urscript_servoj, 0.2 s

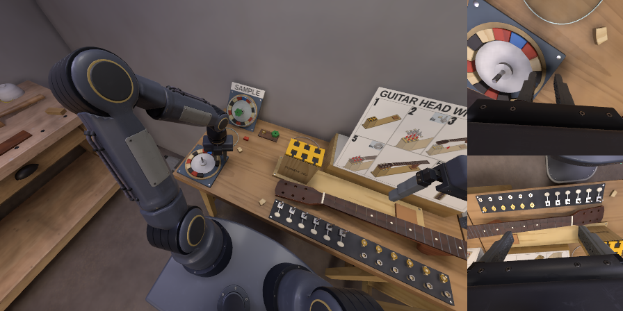R joints -21 -12 -6 98 -21 99 13, 297 -266 324, 0 0 -100, 0 100 0, 110. L joints 12 17 8 119 -31 46 -135, 375 262 54, 0 0 -100, 46 -89 0, 30. Torso joints 506. Base. Camera 35 32 649, 51 25 -82, 44 -90 0
servoj([-0.3691, -0.2028, -0.0974, 1.7106, -0.3606, 1.7233, 0.2353]) # right
rq_move(0) # right
servoj([0.2102, 0.3025, 0.1320, 2.0825, -0.5488, 0.8021, -2.3560]) # left
rq_move(186) # left
set_torso([0.506])
set_base([0.000, 0.000, 0.0000])

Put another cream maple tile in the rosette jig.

servoj([0.1112, 0.4047, 0.1057, 1.9370, -0.5229, 0.8626, -2.1350]) # left
set_base([0.000, 0.000, 0.0004])
